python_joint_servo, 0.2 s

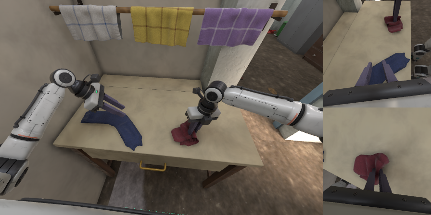R joints 71 32 -88 91 79 -78 -139, 468 -112 809, -3 12 -99, 30 -95 -13, 13. L joints 28 38 -13 94 72 -92 -50, 509 240 880, 19 -53 -83, -94 -33 0, 38. Torso joints 373. Base. Head 6 49. Camera 147 7 1340, 66 7 -75, 10 -100 0
right.servo_j([1.244, 0.560, -1.533, 1.582, 1.384, -1.353, -2.429])
right.gripper.move(0.013)
left.servo_j([0.490, 0.671, -0.223, 1.645, 1.256, -1.606, -0.881])
left.gripper.move(0.038)
torso.move(0.373)
base.move(0.000, 0.000, 0.000)
head.move(0.099, 0.850)

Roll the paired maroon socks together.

right.servo_j([1.285, 0.488, -1.577, 1.598, 1.321, -1.436, -2.331])
right.gripper.move(0.007)
